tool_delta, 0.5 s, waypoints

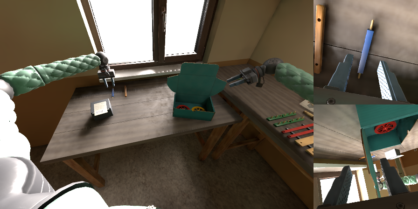R 467 397 635, -81 57 11, -16 -4 -99, 46. L -369 507 779, 0 100 0, -97 0 -24, 41. Base. Head 17 42. Camera 600, 0 68 74, 100 0 0

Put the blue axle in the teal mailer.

R500500500 L486501579 B500500500 E500500
